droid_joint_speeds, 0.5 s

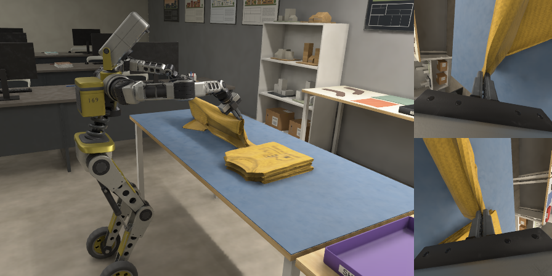R joints 105 56 -109 92 -108 53 -45, 607 -309 182, 63 0 -78, 78 0 63, 4. L joints 104 56 -108 92 -108 53 -45, 607 309 182, 63 -1 -78, -78 0 -63, 4. Torso joints 378. Base. Camera -357 -1731 646, 45 83 -32, 88 -47 3

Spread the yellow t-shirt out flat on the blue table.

[-0.11, 0.24, -0.14, 0.42, -0.47, -0.14, 0.41, 0.99, -0.15, 0.24, -0.08, 0.41, -0.44, -0.11, 0.37, 0.98, 0.000, 0.000, 0.000, 0.000]
